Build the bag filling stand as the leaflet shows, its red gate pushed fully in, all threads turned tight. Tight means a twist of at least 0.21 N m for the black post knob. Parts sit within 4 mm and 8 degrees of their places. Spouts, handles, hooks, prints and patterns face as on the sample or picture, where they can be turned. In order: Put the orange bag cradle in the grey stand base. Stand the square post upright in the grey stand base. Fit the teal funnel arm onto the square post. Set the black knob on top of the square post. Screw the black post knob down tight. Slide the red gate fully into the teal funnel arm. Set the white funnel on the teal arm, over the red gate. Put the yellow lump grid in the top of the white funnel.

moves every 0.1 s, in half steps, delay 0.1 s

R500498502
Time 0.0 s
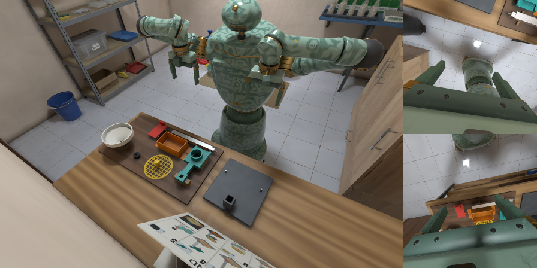C546 R473616445500600500586499449110e428575501 L552623409501600500414501551110e623577402

L502498496
L504498485
L510498467
R502500500 L516500444
L521500433
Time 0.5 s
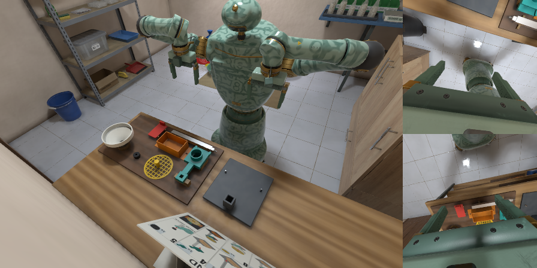C546 R473616446501600500586499449110e428575501 L553623404501600500414501551110e624578402

L520500429
L518498442
L512500460
L506500479
hold
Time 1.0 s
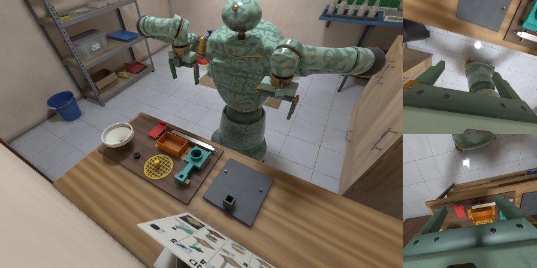C546 R473616445501600500586499449110e428575501 L557623389501600501414500551110e627582401

hold
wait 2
L500498502
L500496504
hold
hold
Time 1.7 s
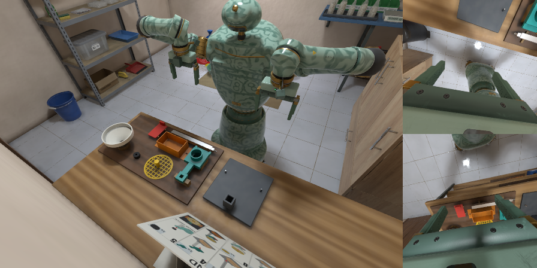C546 R473616445501600500586499449110e428575501 L557622389501600500414501551110e627582401

hold
R500496502 L500496500
R500484504e502490504 L500484502e503482506
R503468506498500500500e507474507 L503466506498500500500e504460516
R505452506e511460511 L503452508e502446520
R502448504e513456509 L502448504e500446518
R500454498e513456509 L500454498e498448516
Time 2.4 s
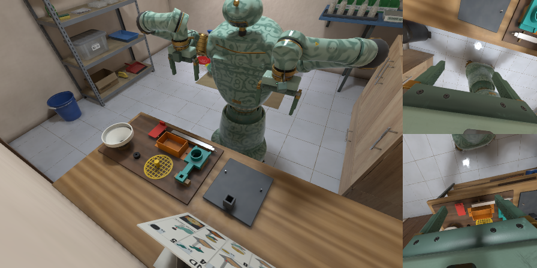C546 R473610446500600499586499449110e430570502 L558616390501600499414501551110e627575403

R498462498e513460507 L498462498e497452512
R498476498e509466505 L498476498e499460508
R498492498502500500500 L500492498e498478504
L500502498502500500500
R500502498
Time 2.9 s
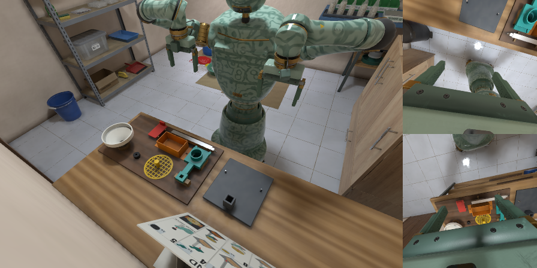C546 R473602446500600499586499449110e432560504 L557608389501600499414501551110e626564406

hold
hold
hold
B502503499
B504507499
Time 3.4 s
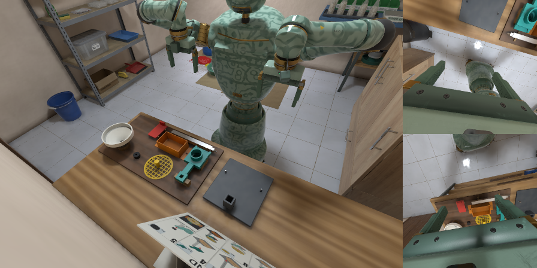C546 R473602446501600500586499449110e432561504 L557608389501600500414501551110e626564406

B507511498
B509515497
B511519496
B514522495
B516525494
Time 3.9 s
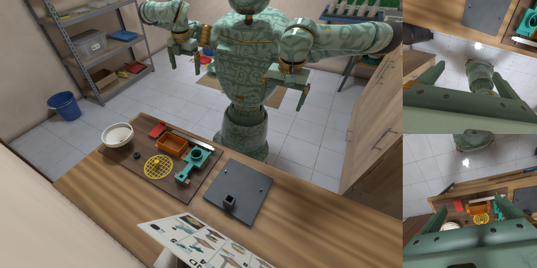C546 R475602440501600500585499448110e436561498 L559608382501600500414501551110e629564399

B518529494
B519532494
B521533493
B522535492
B523537492
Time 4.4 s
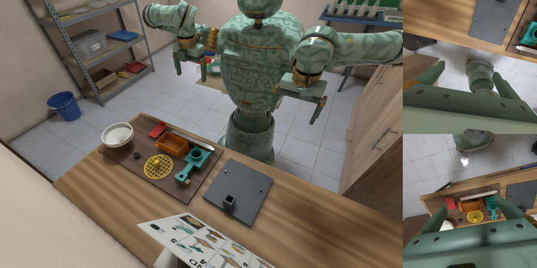C546 R482602425501600500584499446110e444561485 L565608366501600500415501553110e634564381

B523538492
B524538492
B524538492
B523538492
B522536493
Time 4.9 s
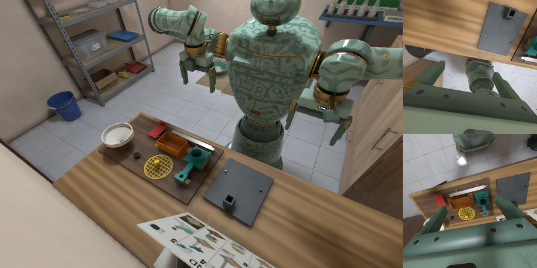C546 R490602407501600500582499443110e453561467 L570608345501600500417501556110e641564358

B521534493
B520532493
B519531494
B517528495
B515525495
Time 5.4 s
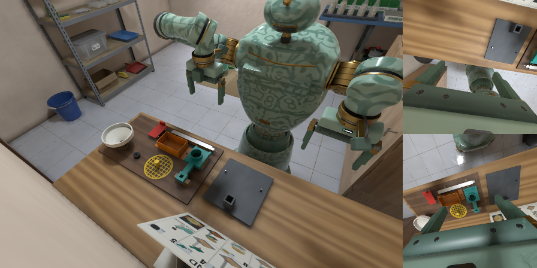C546 R496602390501600500581499441110e461561451 L575608326501600500419501558110e646564337

B513521495
B511517496
B508513497
B506509498
hold
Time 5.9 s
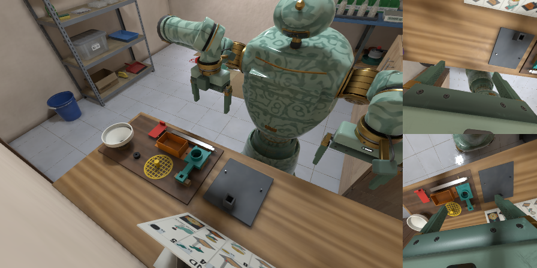C546 R500602379501600500580500440110e466561442 L578608314501600500419501559110e649564325

hold
hold
hold
hold
hold
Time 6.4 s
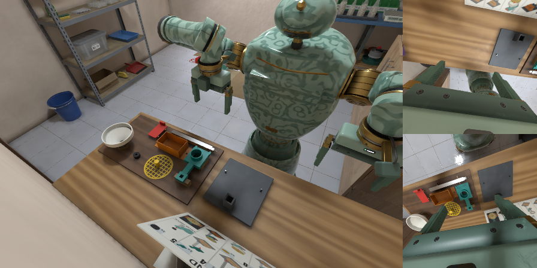C546 R500602379501600500580499440110e466561441 L578608313501600500420501559110e649564323

hold
R496502502500504500478
R493508505500508500500
R485518508500514500500
R475528511500522500500
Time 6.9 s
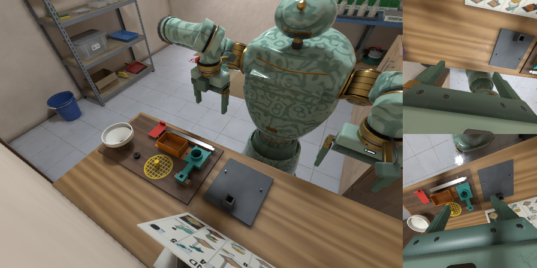C546 R500603379501600500578499438088e466561441 L578608313501600500420501559110e649564323

R468536516500530500500
R464540516500534500500
R462542516500536500500
R462542516500536500500
R460544519500536502500
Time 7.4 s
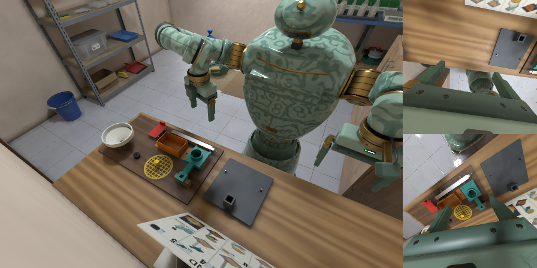C546 R491613383501600500559499419088e461568447 L578608313501600500420501559110e649564323

R460544519500536502500
R462542516500536500500
R462542516498536500500
R462544516498536502500
R460544519500536500500
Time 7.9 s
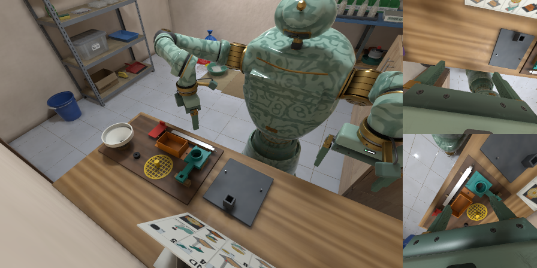C546 R480625387501600499528499404088e457577455 L578608313501600500420501559110e649564323

R462542518500534500500
R462542516500536500500
R462544516500536500500
R460544517500536502500
R460542517500536502500
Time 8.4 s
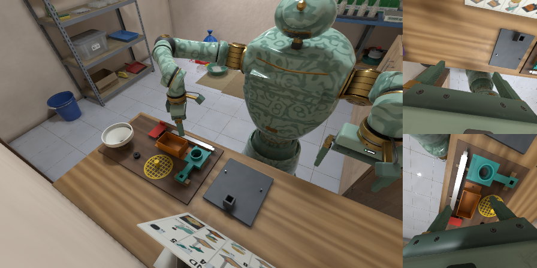C546 R468638392501600500492500400088e454586463 L578608313501600500420501559110e649564323

R462542516500536500500
R462542516500536500500
R462542516500534500500
R466540516500532500500
R470536516500530502500
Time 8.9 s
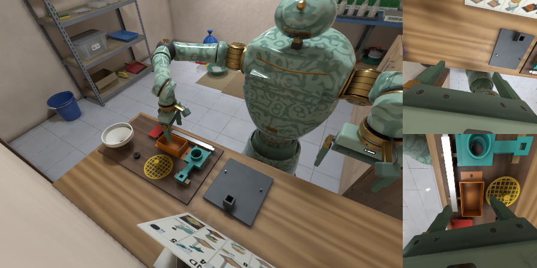C546 R459649396501600500463500407088e453591468 L578608313501600500420501559110e649564323

R475526511498522502500
R483516506498514500500
R492508503500508500500
R498504502
hold
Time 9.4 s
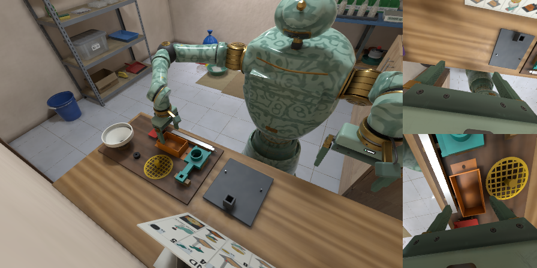C546 R453655398500600499446500416088e453594470 L578608313501600500420501559110e649564323

hold
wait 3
R502496502
hold
hold
hold
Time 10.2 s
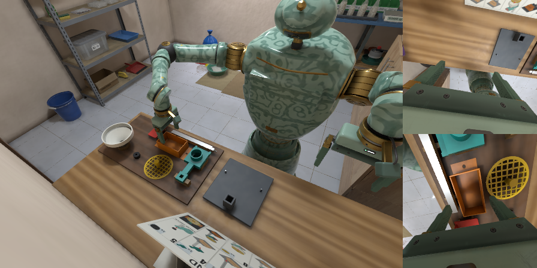C546 R453655398500600500446500416088e453594470 L578608313501600500420501559110e649564323

R502508500
R502518500
R504532500
R504544498
R504550500
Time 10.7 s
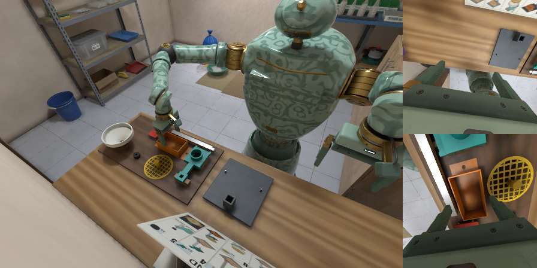C546 R454660398500600500446500416088e453596470 L578608313501600500420501559110e649564323

R500548500
R500536500
R500522500
R502512502
R502512502498500500493
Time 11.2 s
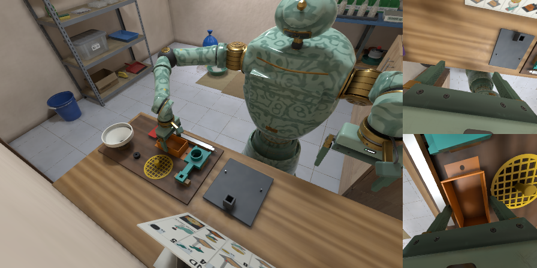C546 R454669398500600500446500416088e453600468 L579608313501600500420501559110e649564323

hold
hold
R500510500496500502493
hold
R502510502498500500493
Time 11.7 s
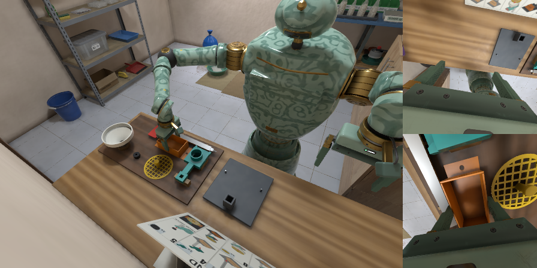C546 R453669398500600501446501416074e453600468 L578608313501600500420501559110e649564323

R502508502498500500500
hold
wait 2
R502500502
R502486502
R502460502
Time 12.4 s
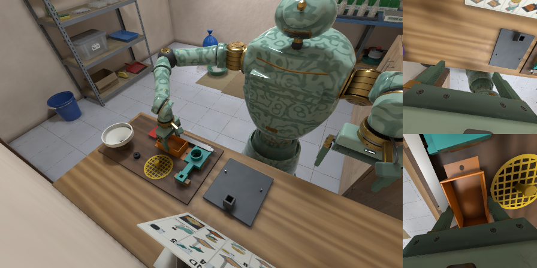C546 R454669398500600501446501416073e453600469 L578608313501600500420501559110e649564323

R502434500
R509414495
R521408488
R541416473e501460474
R560432459e503460451
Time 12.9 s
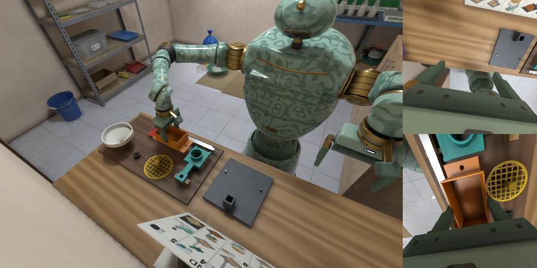C546 R456652397500600499446500416073e453594469 L578608313501600500420501559110e649564323

R573458449500502500500
R580480445500502500500
R586496442500502500500
R586504442
R586506442
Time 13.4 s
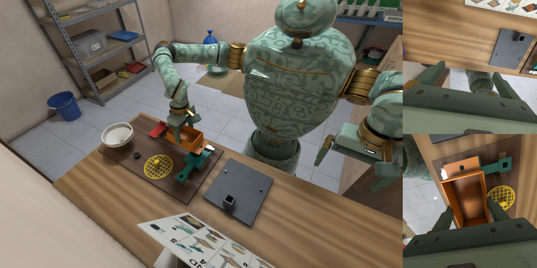C546 R475642383500600500445500416073e454587452 L578608313501600500420501559110e649564323

R586506442
R588508442498502498500
R586508440
R584508442
R584508442500502500500
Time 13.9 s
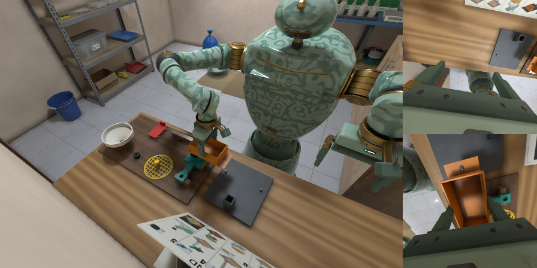C546 R498644367500600500444500417073e461588429 L578608313501600500420501559110e649564323

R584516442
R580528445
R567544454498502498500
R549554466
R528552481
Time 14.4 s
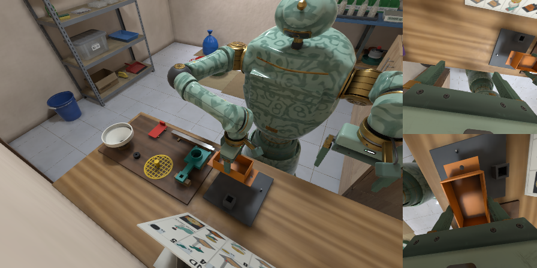C546 R520652351500600501443501418073e476595407 L578608313501600500420501559110e649564323

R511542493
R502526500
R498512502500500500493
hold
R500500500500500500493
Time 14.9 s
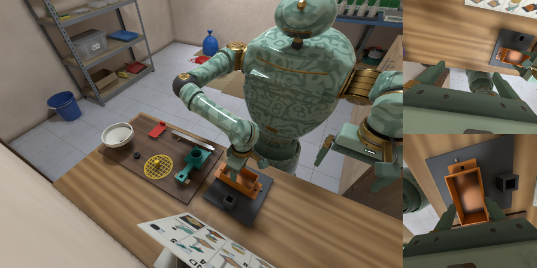C546 R522660350500600500442500418063e477598405 L578608313501600500420501559110e649564323

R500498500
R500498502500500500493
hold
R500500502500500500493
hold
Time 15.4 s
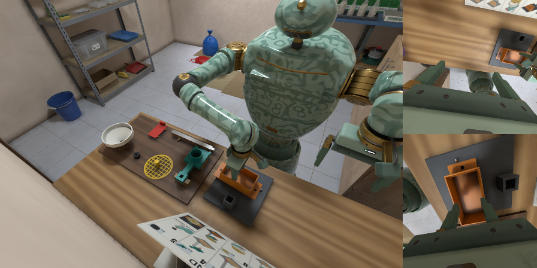C546 R522660350500600500442500418049e477598405 L578608313501600500420501559110e649564323

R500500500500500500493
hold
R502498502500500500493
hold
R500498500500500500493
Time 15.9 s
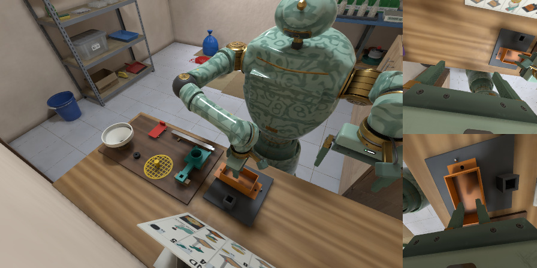C546 R522660350500600500442501418028e477598405 L578608313501600500420501559110e649564323

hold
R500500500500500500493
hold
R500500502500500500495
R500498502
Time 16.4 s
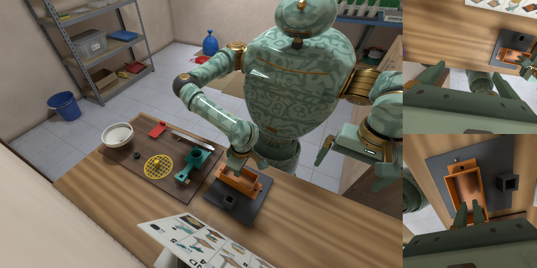C546 R522660349501600500442501418014e477598405 L578608313501600500420501559110e649564323

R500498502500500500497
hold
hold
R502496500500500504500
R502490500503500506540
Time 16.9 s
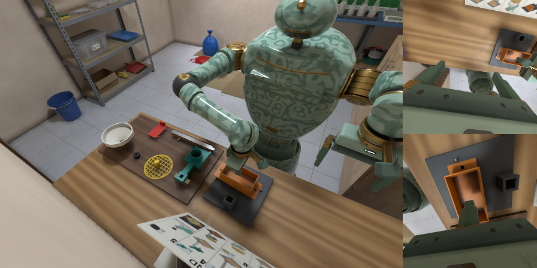C546 R522660350500600501442501418000e477598405 L578608313501600500420501559110e649564323

R504482502505498509540
R504480502507498511540
R504482502507500511540
R502486500505500509532
hold
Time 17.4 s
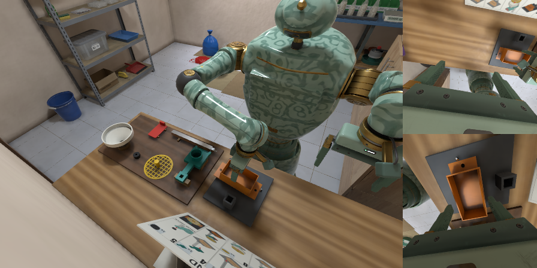C546 R523656350492599506443500418088e482593402 L578608313501600500420501559110e649564323

hold
hold
R500508502500498502500
R500520500502498504500
R500536500
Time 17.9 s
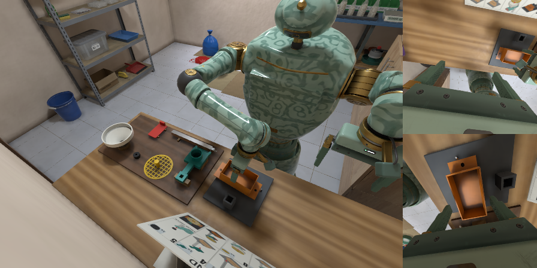C546 R523657350489599507444500417088e483592401 L578608313501600500420501559110e649564323

R500546500
R500542502
R500530502
R500514500
hold
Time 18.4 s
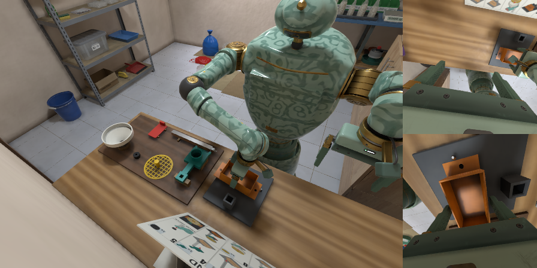C546 R523667349489599508444500417088e484598400 L578608313501600500420501559110e649564323

hold
R502498502500500500493
hold
R500498502500500500493
hold
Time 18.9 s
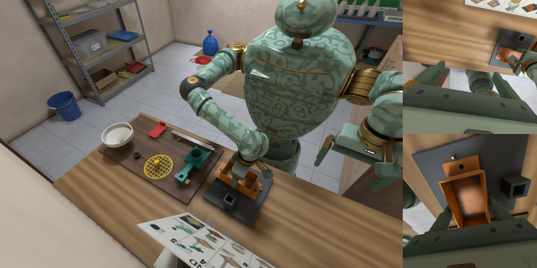C546 R523667349489599508444500417074e484598399 L578608313501600500420501559110e649564323

R500500500498500500493
hold
R500500500500500500500
hold
hold
